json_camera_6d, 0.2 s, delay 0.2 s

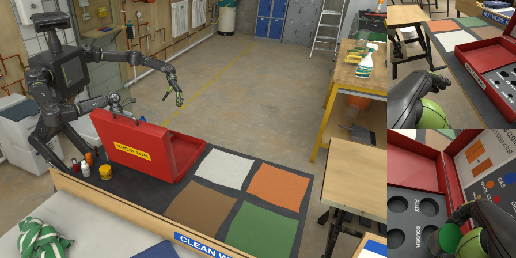R -355 51 1486, -1 83 56, 51 49 -71, 43, tips 15 17 124, 24 74 126, 6 74 125, -10 42 56, -22 41 51. L -145 -175 1776, -36 93 3, -83 -33 45, 96, tips 15 12 123, 21 -106 124, 4 -106 125, -13 -107 122, -28 -104 102. Base. Camera 996, 1 -83 -56
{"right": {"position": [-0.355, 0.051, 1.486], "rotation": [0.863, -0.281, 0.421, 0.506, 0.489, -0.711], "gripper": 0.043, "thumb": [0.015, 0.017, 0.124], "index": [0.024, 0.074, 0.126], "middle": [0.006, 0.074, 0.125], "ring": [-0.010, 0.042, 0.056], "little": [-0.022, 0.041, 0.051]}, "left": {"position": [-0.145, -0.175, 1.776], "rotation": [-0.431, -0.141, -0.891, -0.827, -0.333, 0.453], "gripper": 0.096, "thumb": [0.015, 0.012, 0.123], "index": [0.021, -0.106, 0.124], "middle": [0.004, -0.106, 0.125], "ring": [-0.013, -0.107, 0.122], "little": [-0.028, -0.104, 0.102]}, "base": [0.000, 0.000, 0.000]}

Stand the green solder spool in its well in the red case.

{"right": {"position": [-0.339, 0.075, 1.486], "rotation": [0.890, -0.254, 0.379, 0.456, 0.503, -0.734], "gripper": 0.028, "thumb": [0.016, 0.034, 0.121], "index": [0.023, 0.066, 0.124], "middle": [0.006, 0.066, 0.123], "ring": [-0.010, 0.042, 0.056], "little": [-0.021, 0.041, 0.051]}, "left": {"position": [-0.146, -0.175, 1.776], "rotation": [-0.431, -0.142, -0.891, -0.827, -0.333, 0.453], "gripper": 0.096, "thumb": [0.015, 0.012, 0.123], "index": [0.021, -0.106, 0.124], "middle": [0.004, -0.106, 0.125], "ring": [-0.013, -0.107, 0.122], "little": [-0.028, -0.104, 0.102]}, "base": [0.000, 0.000, 0.000]}
